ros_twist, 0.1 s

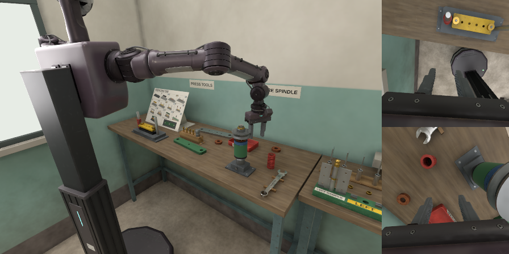R 385 -634 150, 1 2 -100, -64 77 1, 51. L 440 270 317, 0 0 -100, -27 -96 0, 38. Base. Camera -515 -729 561, 83 41 -37, 41 -91 -8

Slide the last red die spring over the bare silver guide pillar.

right_twist: {linear: {x: -0.094, y: -0.208, z: -0.072}, angular: {x: -0.11, y: 0.05, z: 0.01}}
right_gripper: {position: 0.051}
left_twist: {linear: {x: 0.000, y: 0.000, z: 0.000}, angular: {x: 0.00, y: 0.00, z: 0.00}}
left_gripper: {position: 0.038}
cmd_vel: {linear: {x: 0.000, y: 0.000}, angular: {z: 0.00}}
